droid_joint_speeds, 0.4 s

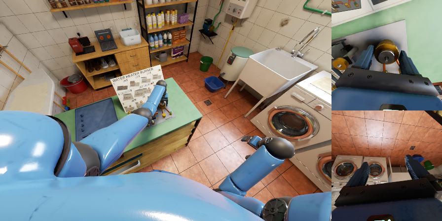R joints 32 -2 139 0 -111 0, 390 -410 1077, 37 -23 -90, 53 85 1, 94. L joints -3 44 41 0 -85 -162, 673 181 918, 0 0 -100, 26 -97 0, 67. Torso joints 773. Base. Camera 100 16 1687, 55 13 -82, 23 -97 0

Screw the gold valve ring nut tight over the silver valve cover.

[0.00, 0.00, 0.00, 0.00, 0.00, 0.00, 0.00, 0.00, 0.00, 0.00, 0.00, 0.00, 2.02, 0.29, 0.000, 0.000, 0.000, 0.000]
